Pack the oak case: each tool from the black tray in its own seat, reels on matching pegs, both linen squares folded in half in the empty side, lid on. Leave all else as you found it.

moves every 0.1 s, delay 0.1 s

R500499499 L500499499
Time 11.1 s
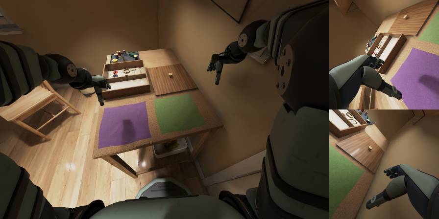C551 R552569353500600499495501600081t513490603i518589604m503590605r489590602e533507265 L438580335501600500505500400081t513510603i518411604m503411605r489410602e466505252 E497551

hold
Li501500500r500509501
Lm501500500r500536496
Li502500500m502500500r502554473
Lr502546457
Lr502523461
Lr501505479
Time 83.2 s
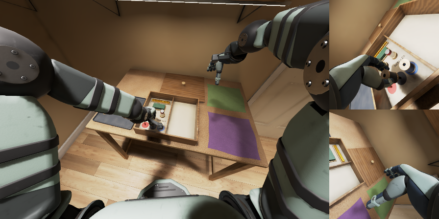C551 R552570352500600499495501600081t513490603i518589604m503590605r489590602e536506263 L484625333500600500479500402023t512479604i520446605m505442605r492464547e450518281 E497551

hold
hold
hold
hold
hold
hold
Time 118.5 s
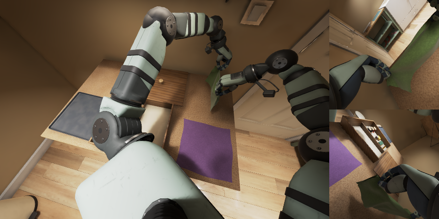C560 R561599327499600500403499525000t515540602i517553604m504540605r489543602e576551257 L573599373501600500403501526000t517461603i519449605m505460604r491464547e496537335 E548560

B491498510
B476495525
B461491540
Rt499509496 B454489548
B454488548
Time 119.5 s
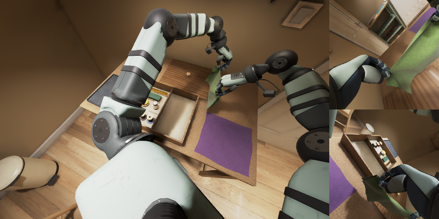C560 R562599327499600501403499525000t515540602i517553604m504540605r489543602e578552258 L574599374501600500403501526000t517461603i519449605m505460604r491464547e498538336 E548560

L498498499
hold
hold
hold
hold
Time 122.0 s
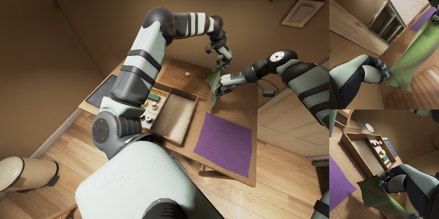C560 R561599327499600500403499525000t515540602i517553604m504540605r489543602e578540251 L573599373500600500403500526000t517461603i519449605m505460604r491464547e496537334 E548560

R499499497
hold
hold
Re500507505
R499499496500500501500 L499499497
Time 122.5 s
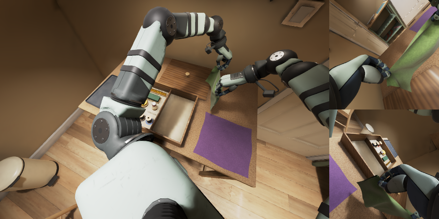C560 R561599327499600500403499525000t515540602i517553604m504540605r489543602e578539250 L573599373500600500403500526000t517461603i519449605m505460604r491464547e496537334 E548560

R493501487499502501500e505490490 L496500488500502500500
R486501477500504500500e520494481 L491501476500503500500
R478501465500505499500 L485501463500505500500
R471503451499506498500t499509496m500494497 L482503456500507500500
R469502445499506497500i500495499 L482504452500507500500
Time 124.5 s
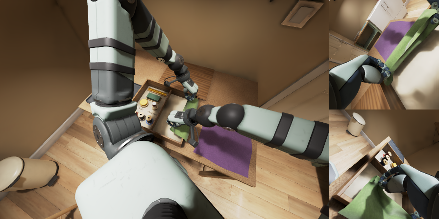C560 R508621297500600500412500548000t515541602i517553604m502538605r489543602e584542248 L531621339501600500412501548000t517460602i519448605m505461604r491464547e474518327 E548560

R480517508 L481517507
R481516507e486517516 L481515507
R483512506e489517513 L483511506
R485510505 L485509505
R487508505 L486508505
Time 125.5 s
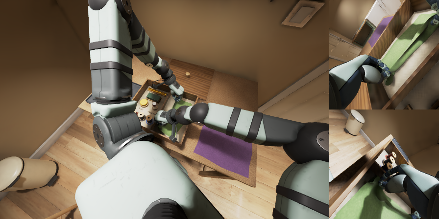C560 R494632303500600500412500548000t515541602i517553604m502538605r489543602e572553260 L517632345501600500412501548000t517460602i519448605m505461604r491464547e469525333 E548560

hold
hold
R500499499 L500499500
R501499500 L501499500
hold
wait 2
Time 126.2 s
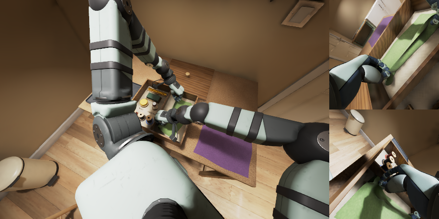C560 R494632303500600501412500548000t515541602i517553604m502538605r489543602e572553260 L517632346501600500412501548000t517460602i519448605m505461604r491464547e469525334 E548560

hold
R500499498t499507497m501497499r500501500 Lt498491496m500504498
R502499497t498498500i501497500m501503500r500504500 L501498498t497500500i500502500m500497500r500501503
Rt498488502i501499501m501512501r500507500 Lt496510501i501499500m500489501r500502506
R503499498t497485502i501500501m500513500r500507499 L501498498t496514502i501499501m500487501r500501505
R503498498t497484502m500513500r500508500 Lt495516502i501498501m500486502r500501505
Rt499491501 L501499498t498509501m500493501r500501504
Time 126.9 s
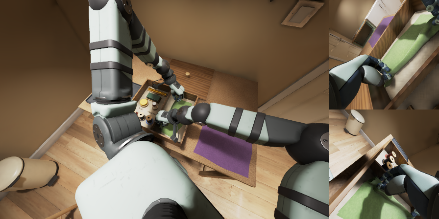C560 R496631303500600501412499548008t513530604i518553605m503549605r489549602e573553259 L518631345501600500412501548008t514469604i520448605m505450605r491465552e469525333 E548560

R501499498t500497500 Lt499503501m500498501
R501497498 L500497499m500501500
R500487498 L500486499t500499500
R500474498 L501474498
R505461495m500499500 L505461495e489480482
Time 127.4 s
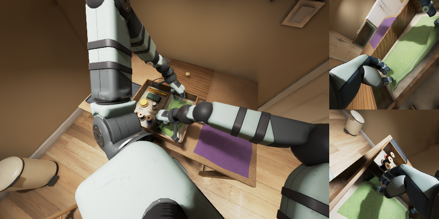C560 R496628302500600500412500548016t513525604i518553605m503554605r489554602e573551258 L518628345501600500412501548016t513475605i520447606m505447605r491467556e468523332 E548560

R513455491t500497500i500503500m500502500r500503500 L512456491t500501500m500499500
R529467483500499500500t500494500i500506500m500506500r500506500e526483474 L528467484t500504500i500496500m500496500
R543485476t500491500i500509500m500509500r500509500e537494468 L541485478500499501500t500508500i500493500m500492500
R552496473t500490500i500510500m500510500r500510500e541500463 L550496475t500510500i500490500m500490500
R552500473500499500500 L551499474500499500500t500509500i500491500m500491500
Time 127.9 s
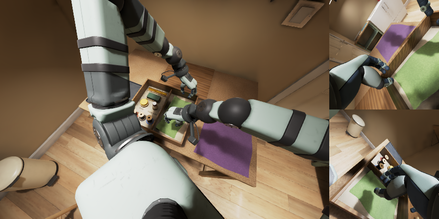C560 R510613295500600501412500548028t513519604i518560605m503560605r489560602e584541247 L532613338500600500412500547025t512479605i520442606m505442605r491467556e470515324 E548560

R550501472500498500500 L549500473t500506500
R549501471 L547500473500499499500
R550500471499499500500 L548500473500498499500
R551500471499499500500e524507451 L549500473
R550501471 L549500474
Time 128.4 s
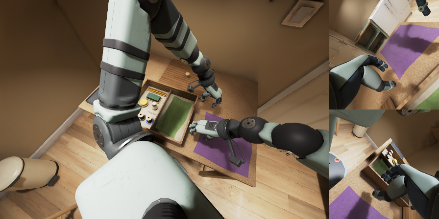C560 R537613282499600500411499546039t513513604i518565605m503565605r489566602e601542223 L558613325500600500411500545040t512487605i520435606m505434605r491467556e487516321 E548560

R550502471499499499500 L549501474500499500500
R549502472500498499500 L549502474
R548505474500498500500 L547505475501499499500
R540520478 L539519479501499499500
R529534484499499499500 L528533485
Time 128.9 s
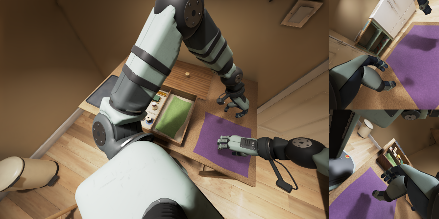C560 R562615268499600501410499544040t513513604i518565605m503565605r489566602e608545198 L583615312500600500410500544040t512487605i520435606m505434605r491467556e506521316 E548560

R515536492499499499500e506519500 L514536493500499499500
R504529498 L504528498
R498515500 L498514500
R497505499 L497505500500500500500
hold
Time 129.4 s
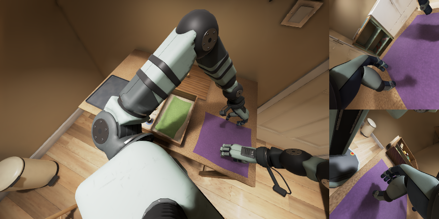C560 R568629265499600500410499543040t513513604i518565605m503565605r489566602e610553196 L589629309501600500410501543040t512487605i520435606m505434605r491467556e516532315 E548560

R499499500
L499499500
hold
hold
hold
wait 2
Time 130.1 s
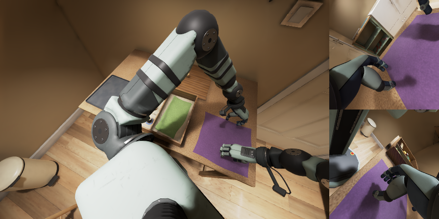C560 R568629265499600500410499543040t513513604i518565605m503565605r489566602e610553196 L589629309500600500410500543040t512487605i520435606m505434605r491467556e517532316 E548560

R498500501 L498499501
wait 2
R499499500 L499500500
hold
R498500499
R494503497 L496503498
R489507495 L493508496500499500500
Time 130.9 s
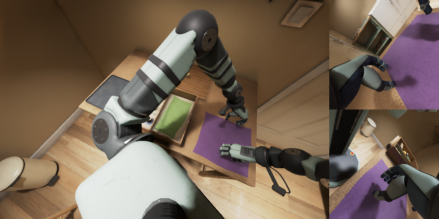C560 R568630265499600500410499543040t513513604i518565605m503565605r489566602e610553197 L588629309500600500410500543040t512487605i520435606m505434605r491467556e516532316 E548560

R490512496 L493513495
R493515497 L495515497
R496516499 L497515498
R498514500500499499500 L499511500500500499500
R499508500 L499507500
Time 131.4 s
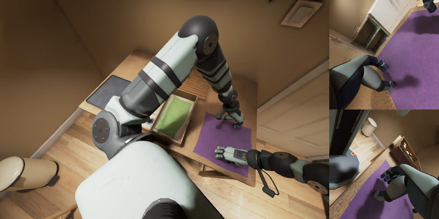C560 R564636264499600500410499543040t513513604i518565605m503565605r489566602e611556198 L586636308500600500409500542040t512487605i520435606m505434605r491467556e518535316 E548560

R499503499500500500500
hold
hold
hold
R499501500 L499501500
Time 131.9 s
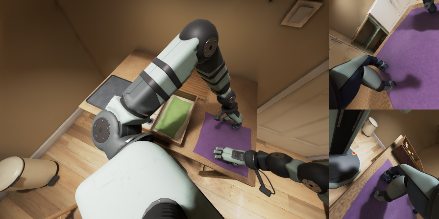C560 R564638263499600500409499542040t513513604i518565605m503565605r489566602e611557199 L586638308501600500409501542040t512487605i520435606m505434605r491467556e519536317 E548560

R499503500 L499503500
R499503500 L499504499
R500503500 L498504500
R500503500 Li499499500
hold
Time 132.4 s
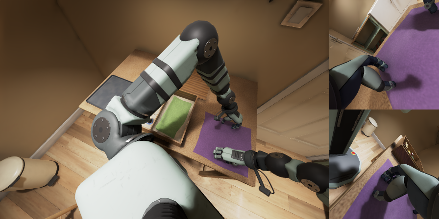C560 R564639264499600501409499542039t513513604i518565605m503565605r489566602e612557199 L587638308502600500409502542040t512487605i520435606m505435605r491467556e519537317 E548560

Ri499501500
Rt500500501 Lt501500500
Ri499502501
Li500499500
Rt500501500i500499500m500499500r500498500 L499503500t501498500i500502500m501502500
R500502500t500505500i500496500m500496501r500495500 Lt501495500i500505500m500505500
Ri500495500
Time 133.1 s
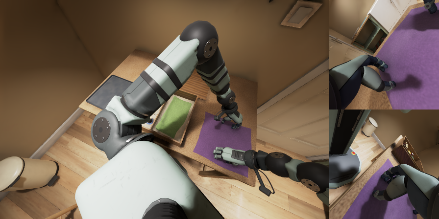C560 R564639264499600500409499542039t513513605i517565605m503565605r489565602e612557200 L587638308501600500409501542039t512487605i520435605m505435605r491467556e519537317 E548560

Rt500505500m500495500r500495500 Li500505500m500505500
Rt500506500i500494500m500494500r500495500 Lt500495500i500506500m500505500
Ri500494500m500494500r500495500 L497502500t500495500m500505500
Rt500506500i500493500m500495500r500495500 Lt500495500i500507500m500505500
Rt500506500i500498500m500494500r500495500 L498503501t500495500i500501500m500505500
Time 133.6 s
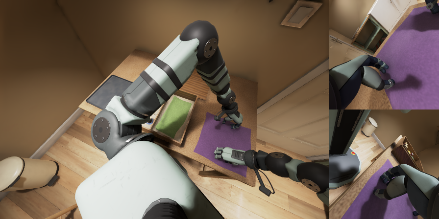C560 R564638264499600500409499542029t513518605i517562606m503557606r489557602e611557199 L587638308501600500409501542028t512482605i520439606m505443605r491467556e519537317 E548560

R500502499t500506499i500498499m500494499r500495500 Lt500495500i500500499m500505500
Rt500506500m500494500r500495500 Lt500495500m500505500
Rt500506500m500495500r500495500 Lt500494500m500505500
Rm500495500r500495500 L498503500m500505500
Rt500507499m500494500r500495500 Lt500493499m500505500
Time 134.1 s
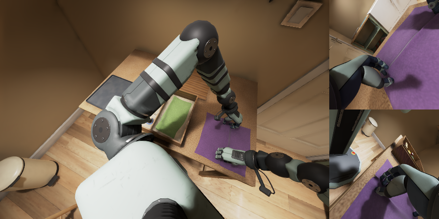C560 R565639264499600500409499542019t512523605i517559605m503550606r489550602e612557199 L587638308501600500409501542020t513477605i520439605m505450605r491467556e519537317 E548560

Rt500509499m500494500r500495500 L499503500t500492499m500506499
Rt500506499m500494500r500495500 Lm500506499
Rt500502499m500494499r500494500 L499502500t500497499m500506500
Rm500494499r500494500 L500502499
Rt501506499i500498500m500499499r500502500 Lm500505500
